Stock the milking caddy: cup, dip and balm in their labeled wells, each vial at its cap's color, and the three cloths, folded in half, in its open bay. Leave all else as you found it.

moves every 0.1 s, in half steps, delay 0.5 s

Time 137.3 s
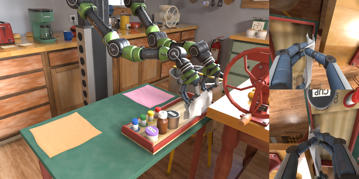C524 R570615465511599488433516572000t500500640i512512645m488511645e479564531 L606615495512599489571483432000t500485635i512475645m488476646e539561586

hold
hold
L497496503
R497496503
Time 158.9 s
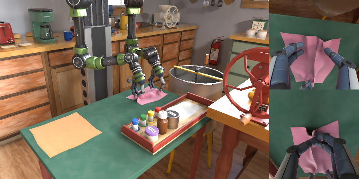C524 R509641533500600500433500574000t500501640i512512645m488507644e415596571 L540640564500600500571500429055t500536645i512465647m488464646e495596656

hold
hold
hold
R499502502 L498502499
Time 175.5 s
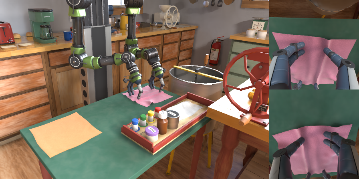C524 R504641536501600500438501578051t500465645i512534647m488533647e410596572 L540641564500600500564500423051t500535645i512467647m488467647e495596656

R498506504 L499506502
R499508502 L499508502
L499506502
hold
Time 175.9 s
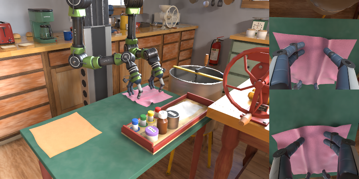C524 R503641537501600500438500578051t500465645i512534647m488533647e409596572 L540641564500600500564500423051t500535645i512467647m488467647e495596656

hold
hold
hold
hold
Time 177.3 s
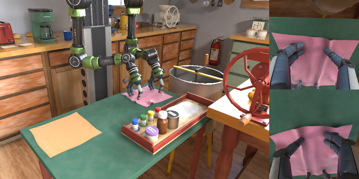C524 R503643537501600500438500578055t500464646i512535647m488535647e409596573 L540643564500600500564500423054t500536645i512465647m488465647e495596656

Lm500499500
Ri500502500 L499506502
Li500498500m500498500
Ri500503500
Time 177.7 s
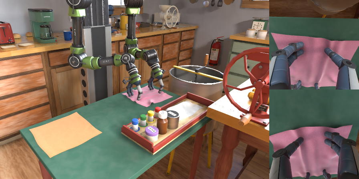C524 R503644538500600501438500578057t500462646i512535646m488536646e409595573 L539644565500600500564500423056t500537645i512465646m488464647e494596657

R497504501i500503501 Li500498501
Rt500504500i500497501m500496500 L497504501t500496500i500503501m500503501
R497506501t500505500i500496501m500495500 Lt500495500i500504500m500505500
Ri500495500 Li500505500
Rt500505500m500495500 L499506502t500495500i500505500m500505500
Rt500505500i500495500m500495500 Lt500495500m500505500
R497504501t500501500m500495500
R497506501m500495500 L500504500t500495500i500505500m500505500
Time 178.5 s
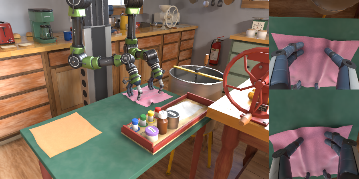C524 R503644538500600501438500578055t500463646i512535646m488535646e409595573 L539644565500600500564500423054t500536645i512465646m488465646e494596657

Rt500499500i500495500m500495500 Lt500495500m500505500
Rm500495500 L500506500t500495500m500505500
Ri500495500m500495500 Lt500495500i500499500m500505500
Rm500495500 Lt500495500i500499500m500505500
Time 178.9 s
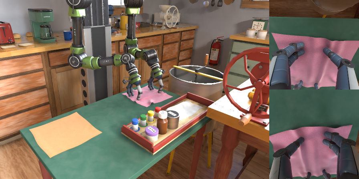C524 R503644538500600501438500578049t500465646i512534646m488529646e409595573 L539644565500600500564500423049t500532646i512466646m488467646e494596657

Rm500495500 Lt500494500
Ri500495500m500494500 Lt500494500m500501500
Rt500501500i500499500m500498500 Lt500498499
Rt500512497i500492498m500491497 L499506502t500489496i500509499m500509498
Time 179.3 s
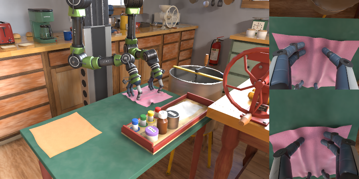C524 R503644538500600501438499578047t500465646i512533647m488524647e409595573 L539643565500600500564500423043t500529646i512467647m488470647e494596657

Rt500522494i500485496m500483494 Lt500479492i500517497m500518496
R501504498t500528491i500479494m500477492 Lt500474489i500522495m500523494
R501502498t500521493i500480495m500481494 L501504498t500481491i500521494m500519494
R500502500t500514495i500485496m500486496 Lt500488496i500516496m500514496
Rt500509498i500490498m500489498 Lt500493499i500510498m500509498
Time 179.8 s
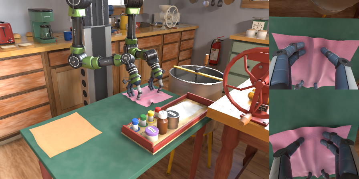C524 R503644538500600501438499578043t500467645i512530646m488523647e409595573 L539644565500600500564500423038t500524645i512467646m488470646e494596657

Rt500509497i500492499m500488497 Lt500493499m500510498
Rt500511496i500493499m500487496 Lt500491497i500509497m500512496
Rt500512495i500492498m500486495 Lt500490496i500510497m500513495
R500500500t500513494i500492497m500486494 Lt500489495i500511496
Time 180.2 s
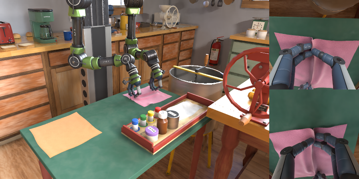C524 R503644538500600501438499578000t500492638i512508641m488503641e409596573 L539644564500600500564500423000t500501636i512488641m488490642e494596657

Rt500514493i500491496m500485493 Lm500514494
R500496500 L499496502t500489494i500512495
R500490500 L499490502m500515494
R500484500t500515493 L499484502t500488494
R499478502i500491496 L497478501
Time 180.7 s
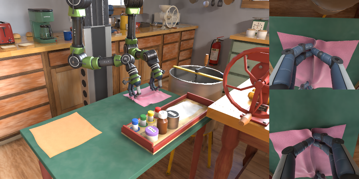C524 R503644538500600501438500578000t500492640i512505642m488502644e408595573 L539644565500600500564500423000t500500639i512489644m488491644e494596657

R497474501m500485492 L497474501i500512495m500515493
R499470502m500484492 L497470501t500487493i500513495
R500464500i500490496 L500464500
R501460498 L503458499m500516493
R504452495t500516492 L505452494
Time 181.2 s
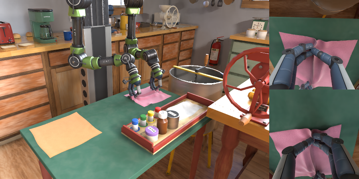C524 R503643538500600501438500578000t500492641i512505642m488502644e409596573 L539643565500600500564500423000t500500639i512489644m488491645e494596657

R506450492i500490495m500483492 L507448490
R509444486 L509446486i500514494
R510444483 L509444485
R512442479m500483491 L512442479
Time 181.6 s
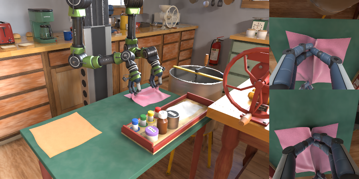C524 R503638538500600501438500578000t500492641i512504643m488502644e410596572 L539637565500600500564500423000t500499640i512489644m488491645e495596656

R513440477 L513440477t500486492m500516492
R514442475 L514442475
R514442475 L514442475
R514446475 L514446474m500517492
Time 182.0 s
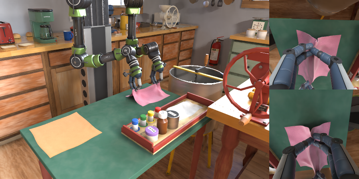C524 R504629536500600501438500578000t500492641i512504643m488501645e414596571 L540629563500600500564500423000t500499640i512490644m488491645e496596652

R512450475 L514450474
R510458478 L511458476
R508466482 L508466484
R505478489 L504478491
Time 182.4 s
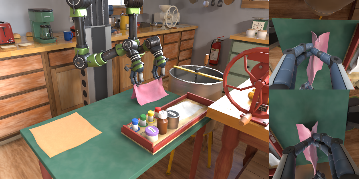C524 R507619532500600501438500578000t500492641i512504643m488501645e421596569 L543619559500600500564500423000t500499640i512490644m488491645e500596644

L502488496
hold
hold
hold
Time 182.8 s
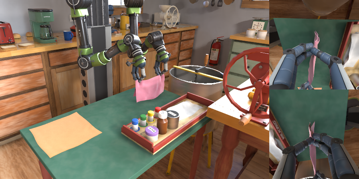C524 R509611527500600501438500578000t500492641i512504643m488501645e427596567 L545611554500600500564500423000t500499640i512490645m488491645e503595637

hold
hold
hold
hold
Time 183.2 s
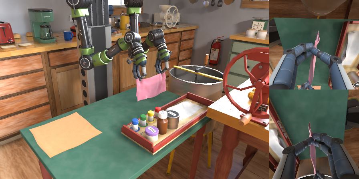C524 R509609526500600501438500578000t500492641i512504643m488501645e428596566 L546609553500600500564500423000t500499640i512490645m488491645e504595635

hold
hold
hold
hold
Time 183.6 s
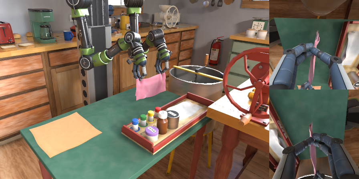C524 R509609526500600501438500578000t500492641i512504643m488501645e428596567 L546609553500600500564500423000t500499640i512490645m488491645e504595635

hold
hold
hold
hold
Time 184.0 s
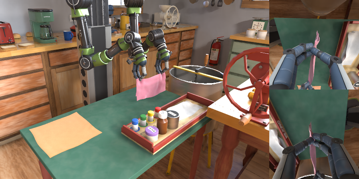C524 R509609526500600501438500578000t500492641i512504643m488501645e428596566 L546609553500600500564500423000t500499640i512490645m488491645e504595635

R507490490498496499500 L506490492500496500500
R516482479498494499500 L516480481498490499500
R530472463496490498500 L529468467496486498500
R540468452496486498500 L537464458497484497500
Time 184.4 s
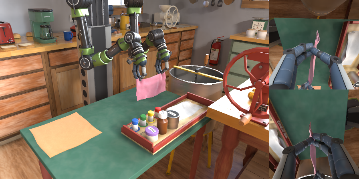C524 R509609526500600501438500578000t500492641i512504643m488501645e428596567 L546609553500600500564500423000t500499640i512490645m488491645e504595635

R547470447495486497500 L544470452495486496500
R549474446495490497500 L547478451495490496500
R550482448495494496500 L549486452495494496500
R550488448495498496500 L549490452495498496500
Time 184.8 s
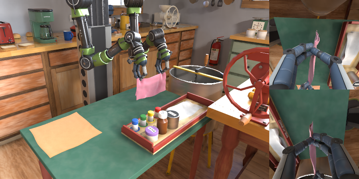C524 R511607524500600500436500577000t500492641i512504643m488501645e432595565 L547607551500600500567500425000t500499640i512490645m488491645e505595632

R553492447495500496500 L550494450495500496500
R554494446495500496500 L552496449495500496500
R556496445494500495500 L555496448495500496500
R556498445494500493500 L556496446495500496500
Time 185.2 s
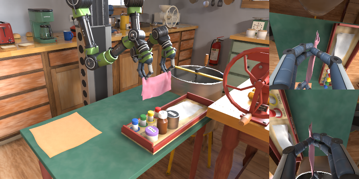C524 R519603515502600498431503572000t500492641i512504643m488501645e441593560 L555603543502600498572497431000t500499640i512490645m488491645e510592622

R556498445 L553496447496500494500
R556496446496500494500 L553496447494500493500
R556496445495500496500 L555496448
R556496446494500495500 L555496448495500496500
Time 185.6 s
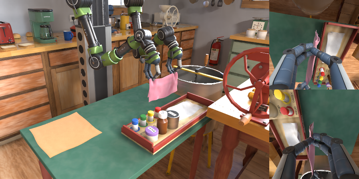C524 R529602506504600495430506572000t500492641i512504643m488501645e449590554 L564602534504600496572494431000t500499640i512490645m488491645e515589615

R556498445494500495500 L555498448495500496500
R556500445 L556500446495500496500
R557500443495500496500 L556502446495500496500
R557502443495500496500 L556502446495500496500
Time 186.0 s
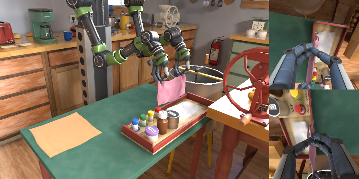C524 R539602496506600493431509571000t500492641i512504643m488501645e456586549 L574602525507600494572490431000t500499640i512490645m488491645e520585608

R557504443495500496500 L553504447495500496500
R556506446495500496500 L552506449495500496500
R552508449495500496500 L549508452495500496500
R548512454495500496500 L547512456495500496500
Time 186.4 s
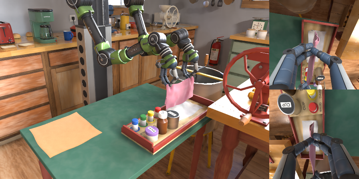C524 R549602486508599491431513571000t500492641i512504643m488501645e464581544 L584602515509599492572487432000t500499640i512490645m488491645e526579601

R541522459496500494500 L539522463495500496500
R532532469 L531532470
R523536478497500497500 L521534479
R516530485 L514526484496500498500
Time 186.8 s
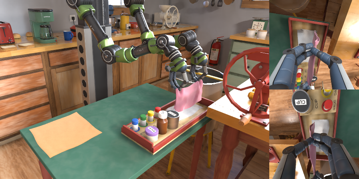C524 R559603476510599488431515571000t500492641i512504643m488501645e471574538 L593603506511599490572485432000t500499640i512490645m488491645e531573594

R508518493 L507516494
L503506499
hold
hold
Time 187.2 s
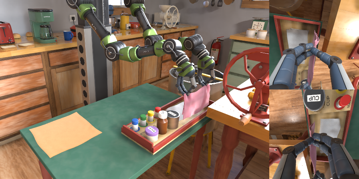C524 R566607469512598487431518571000t500492641i512504643m488501645e475570535 L600607499513598488571483432000t500499640i512490645m488491645e534568590

hold
hold
hold
R496504505499500497500 L496504505499500497500
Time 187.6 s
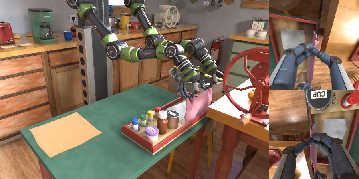C524 R568611467513598486432519570000t500492641i512504643m488501645e476569534 L602610498513598487571481432000t500499640i512490645m488491645e535567590

R492512507495500496500 L492512507498500495500
R488520512494500493500 L486522511494502493500
R484526515493500492500 L483528514493502492500
R481530518493500492500 L481528518493500492500
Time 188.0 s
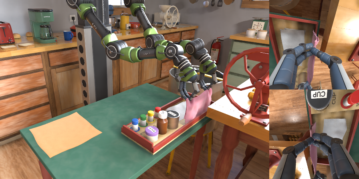C524 R568611467513598486432519570000t500492641i512504643m488501645e476569534 L602610498513598487571481432000t500499640i512490645m488491645e535567590

R480530519493500492500 L480530519493500492500
R479528521493500492500 L479528521493500490500
R477526520491500491500 L479528521491500491500
R477526522491500491500 L478526523493500492500
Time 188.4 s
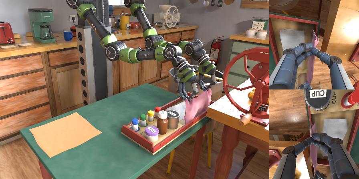C524 R567613468515597484432522570000t500492641i512504643m488501645e473573536 L601613498516598485570478432000t500499640i512490645m488491645e532571593

R476524524493500492500i500489495 L476524524493500492500
R476524524492500494500 L475522526493500492500
R475522526492500494500 L475522526493500492500
R475522526492500494500t500517492 L475522526494500493500
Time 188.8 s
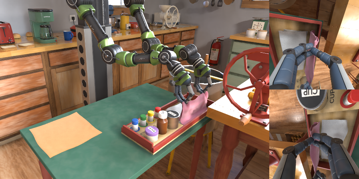C524 R564618471520596480433528569000t500492641i512504643m488501645e467579541 L597618501521596481569472433000t500499640i512490645m488491645e528577599

R475522526494500495500 L476522524494500493500
R474522523496500494500 L473520525494500493500
R474522523495500496500t500517491m500482490 L473522525
R473520525495500496500i500488494 L473520525495500496500
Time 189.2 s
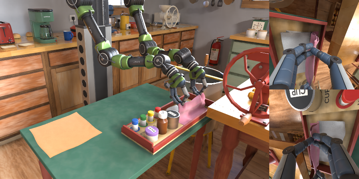C524 R560623475524594475435535567000t500492641i512504643m488501645e460584546 L594622505525594476568466435000t500499640i512490645m488491645e523583605

R475520526495500496500 L475518526495500496500
R474518528 L475518526
R475516526 L474516528
R472514527 L473514525
